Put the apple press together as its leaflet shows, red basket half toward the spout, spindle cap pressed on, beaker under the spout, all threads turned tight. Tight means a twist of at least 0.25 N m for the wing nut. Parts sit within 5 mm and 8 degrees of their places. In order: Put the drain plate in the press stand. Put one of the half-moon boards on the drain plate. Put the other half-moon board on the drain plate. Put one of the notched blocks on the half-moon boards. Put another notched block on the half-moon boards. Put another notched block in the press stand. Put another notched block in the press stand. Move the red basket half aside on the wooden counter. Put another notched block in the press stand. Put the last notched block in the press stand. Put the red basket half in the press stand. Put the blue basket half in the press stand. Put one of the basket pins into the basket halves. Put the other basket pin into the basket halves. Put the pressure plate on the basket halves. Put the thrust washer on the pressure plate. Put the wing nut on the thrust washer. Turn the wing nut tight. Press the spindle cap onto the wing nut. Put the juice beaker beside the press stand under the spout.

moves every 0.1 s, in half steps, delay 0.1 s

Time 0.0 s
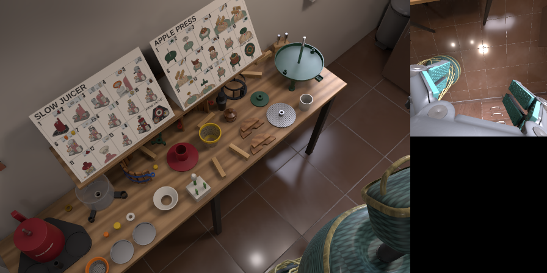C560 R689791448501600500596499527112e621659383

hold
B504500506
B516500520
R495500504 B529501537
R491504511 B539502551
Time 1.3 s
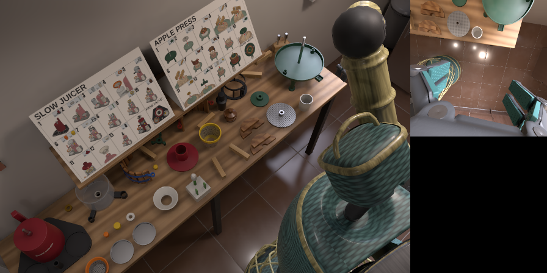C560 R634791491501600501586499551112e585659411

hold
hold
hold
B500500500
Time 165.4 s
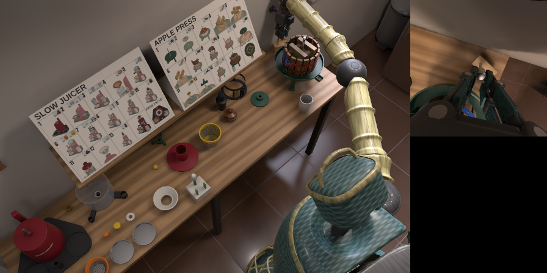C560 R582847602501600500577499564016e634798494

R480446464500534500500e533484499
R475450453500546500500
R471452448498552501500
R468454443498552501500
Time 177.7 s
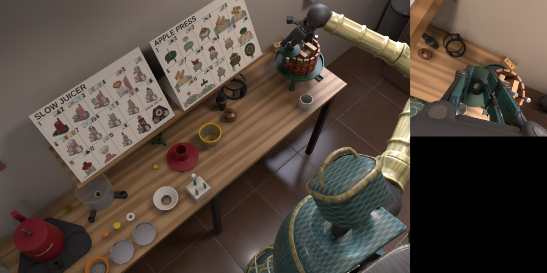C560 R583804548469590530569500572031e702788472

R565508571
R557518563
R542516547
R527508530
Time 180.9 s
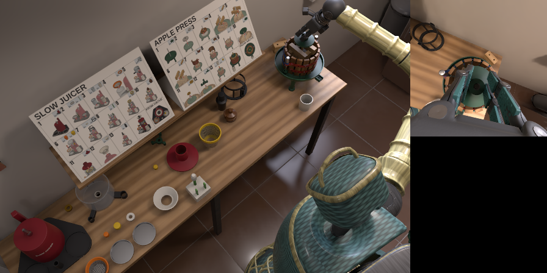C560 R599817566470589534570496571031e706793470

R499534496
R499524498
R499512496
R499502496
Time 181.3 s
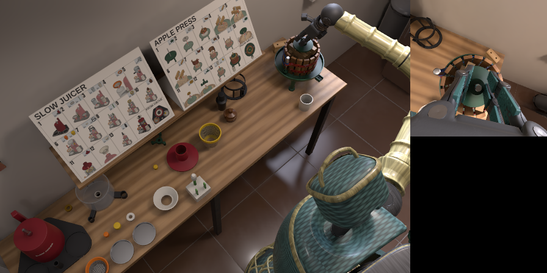C560 R599824566470589534570496571031e707794469

hold
hold
R498498499
R498502499
R499504496
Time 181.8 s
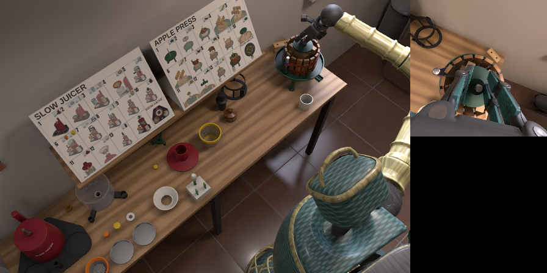C560 R599825566470589534570496571031e707795469

R499504496
R499502498
R499502498
hold
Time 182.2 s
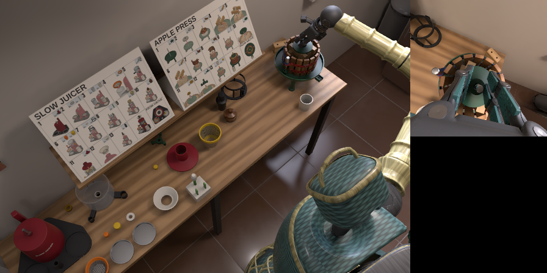C560 R599825566471589534570496571031e707795469

hold
R499496498
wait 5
R498500499500500500514
hold
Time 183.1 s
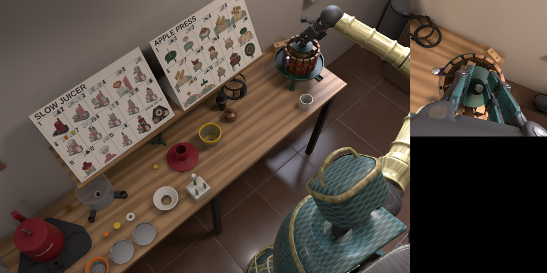C560 R599825566471589534570496571031e707795469

hold
hold
R503488495
R506466492
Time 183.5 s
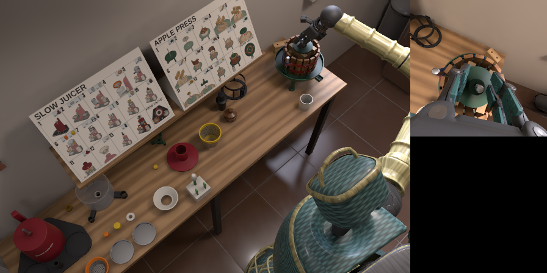C560 R599825565471589534570496571045e708794469

R514450484497504497500
R524444473492510492500
R511452458489512491500
R479466439489512491500
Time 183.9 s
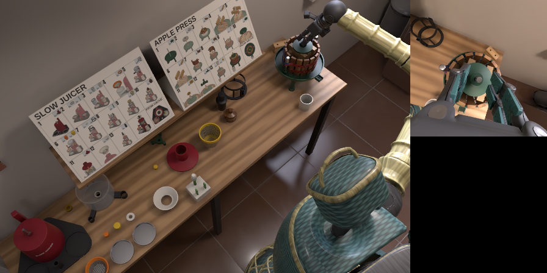C560 R603814560476592531574497567045e708791468

R449482427489508491506e478484512
R429494424492502492500e470488519
R423500424495500495500e468486519
R421502422493500496500e464484520
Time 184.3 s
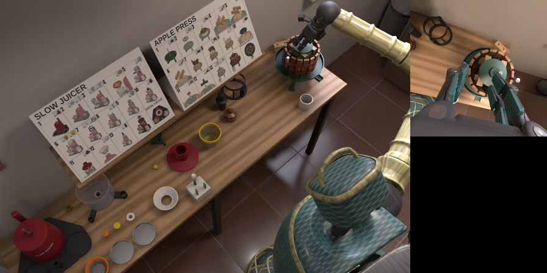C560 R589812544482595527576496564051e703787471

R421502422493500496500e460482521
R419502425495498497500e456484522
R420502427495498497500e456480520
R422502426493500498500e448480523
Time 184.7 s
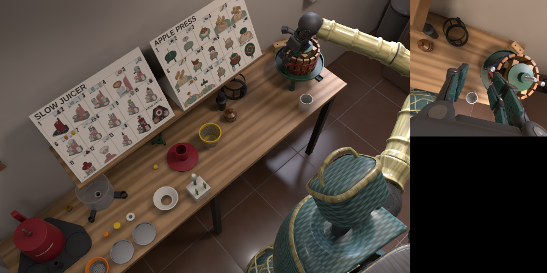C560 R575812530484596524576496565051e694783476

R421500424493500496500e444480524
R421502424495500495500e442476522
R421502424495500497500e439476521
R424502426493500498500e437482521
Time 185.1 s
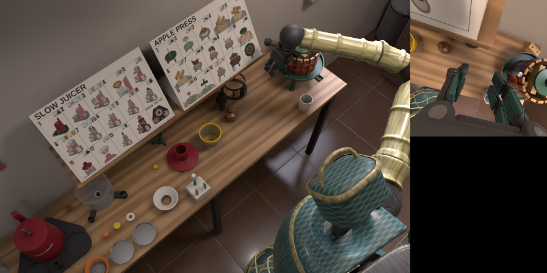C560 R555813511488597520576497564051e681778481

R424502426493498498500e433482520
R422502426495498497500e426478518
R422500426495500497500e426478516
R421500424493500498500e421478513
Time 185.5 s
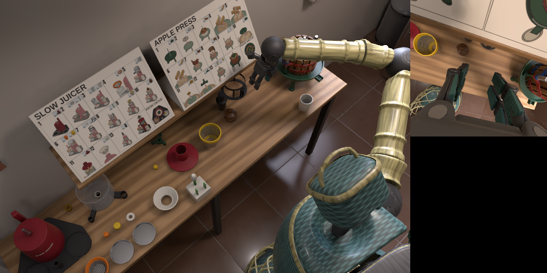C560 R541814497490598516576497565051e665773485

R423502424493500498500e416476511
R424504426495500497500e415480509
R424502426495500497500e413482507
R422502426495500497500e410484504
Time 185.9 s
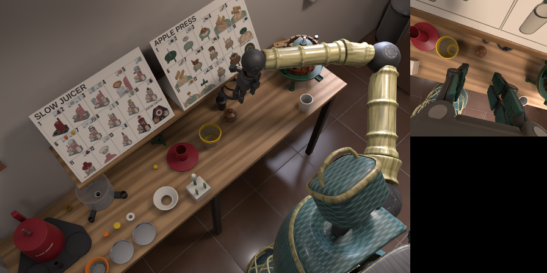C560 R524814480492599513576498565051e646769487

R422502426493498498500e409484500
R424502426493498498500e408486496
R424502426495500497500e407486492
R424502426495500497500e406486489
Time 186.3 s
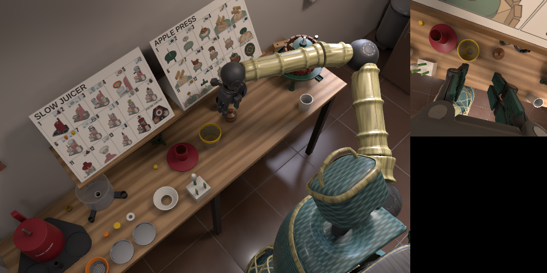C560 R507815464495600508576499565051e625765486

R422502426495500497500e405490487
R424502426495500497500e406492482
R424502426493500498500e407494478
R424502426493500498500e408494475
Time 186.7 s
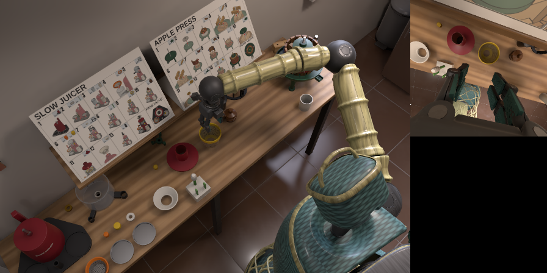C560 R490816448498600505576499565051e603763482

R424502427495500497500e407496472
R427504431495500497500e412496468
R438504440e426500471
R452500453498500501500e444504478
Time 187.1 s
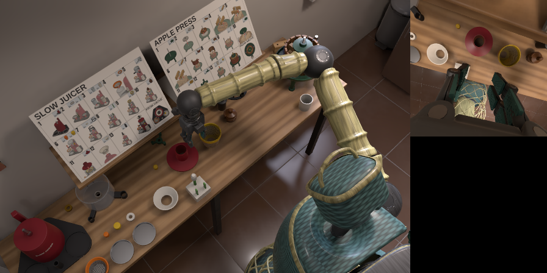C560 R473816432501600501576499565051e584762476

R471500471498500501500e467502486
R489500489
hold
hold
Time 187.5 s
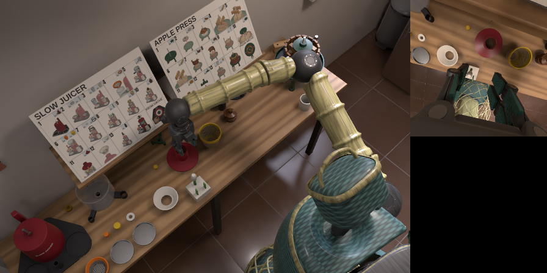C560 R468816427501600500576499565051e580762474

hold
R499500498
hold
R502500499
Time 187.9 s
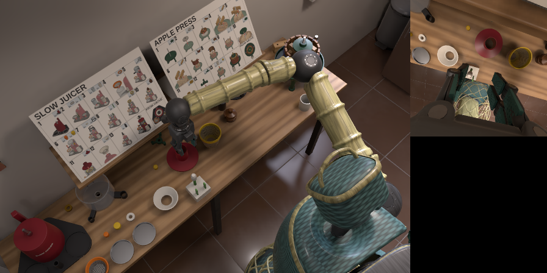C560 R468816427500600500576500565051e580762474

hold
hold
R500500500
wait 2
B500500507
B500500518
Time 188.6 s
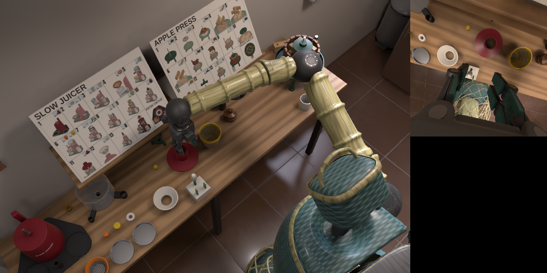C560 R468816427500600500576500565051e579762474

B500500530
R497500497 B500500542
R497500497 B500500553
B500500561
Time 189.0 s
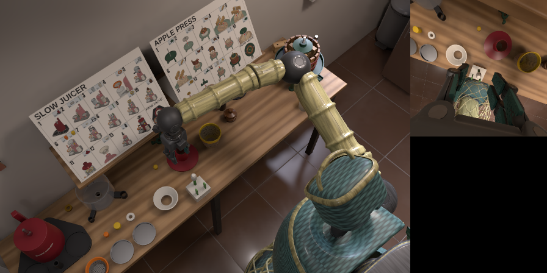C560 R457816413500600500569500573051e560762471

B500500568
R499500498 B500500573
B500500575
B500500575
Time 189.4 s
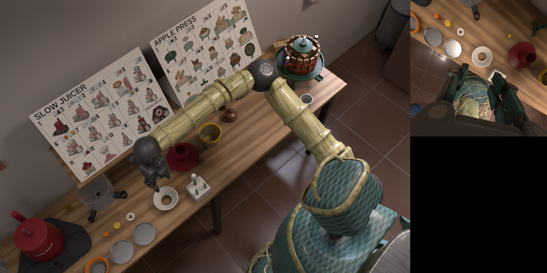C560 R439817378501600500549500587051e528762460

B500500573
B499500568
B499500562
B500500553
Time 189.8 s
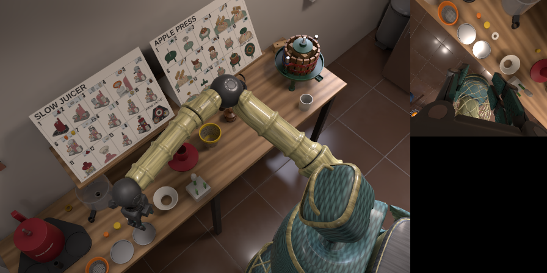C560 R431816344501600500530499595051e501762443

B500500543
R501500502 B500500531
B500500518
R501498504
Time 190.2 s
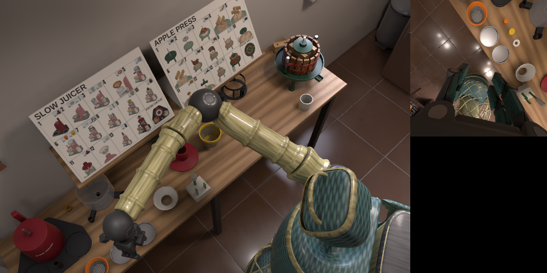C560 R429817329500600501521499598051e489762433

hold
hold
R500500500
hold
